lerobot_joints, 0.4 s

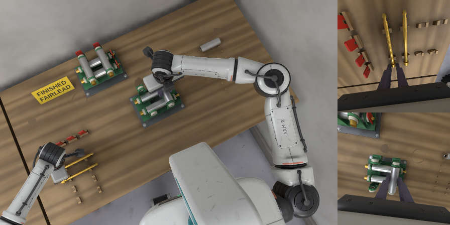R joints 102 11 -105 76 -76 81 -127, 511 -31 109, 1 0 -100, 16 -99 0, 29. L joints 90 76 -106 115 70 -91 -40, 365 454 26, -5 34 -94, -99 -15 0, 17. Torso joints 375. Base. Camera 187 57 1128, 23 -7 -97, -32 -95 -1
{"right_j1.pos": 102.1, "right_j2.pos": 11.3, "right_j3.pos": -104.8, "right_j4.pos": 76.0, "right_j5.pos": -75.8, "right_j6.pos": 81.1, "right_j7.pos": -127.0, "right_grip.pos": 23, "left_j1.pos": 90.2, "left_j2.pos": 76.1, "left_j3.pos": -105.9, "left_j4.pos": 115.4, "left_j5.pos": 69.8, "left_j6.pos": -91.3, "left_j7.pos": -39.5, "left_grip.pos": 13, "t1.pos": 374.7, "forward.pos": 0.0, "left.pos": 0.0, "turn_left.pos": 0.0}

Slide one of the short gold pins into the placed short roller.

{"right_j1.pos": 101.3, "right_j2.pos": 11.3, "right_j3.pos": -105.2, "right_j4.pos": 76.1, "right_j5.pos": -76.5, "right_j6.pos": 80.3, "right_j7.pos": -126.8, "right_grip.pos": 15, "left_j1.pos": 90.2, "left_j2.pos": 76.2, "left_j3.pos": -105.8, "left_j4.pos": 115.4, "left_j5.pos": 69.8, "left_j6.pos": -91.3, "left_j7.pos": -39.5, "left_grip.pos": 0, "t1.pos": 374.8, "forward.pos": 0.0, "left.pos": 0.0, "turn_left.pos": 0.0}
